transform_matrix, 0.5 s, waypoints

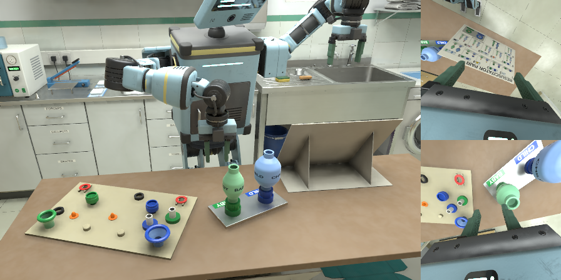R 487 -151 226, 0 0 -100, 23 97 0, 47. L 339 391 462, 0 0 -100, 0 100 0, 110. Base. Camera 1298 -424 700, -86 27 -43, 30 95 -1
right matrix: -0.974 0.229 -0.002 0.487 0.229 0.974 0.000 -0.151 0.002 0.000 -1.000 0.226; gripper: 0.047
left matrix: -1.000 0.000 -0.002 0.339 0.000 1.000 0.000 0.391 0.002 0.000 -1.000 0.462; gripper: 0.110
base: 0.000 0.000 0.000

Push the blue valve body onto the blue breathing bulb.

right matrix: -0.973 0.229 -0.001 0.431 0.229 0.973 0.002 -0.309 0.001 0.001 -1.000 0.144; gripper: 0.059
left matrix: -1.000 0.000 -0.002 0.339 0.000 1.000 0.001 0.391 0.002 0.001 -1.000 0.462
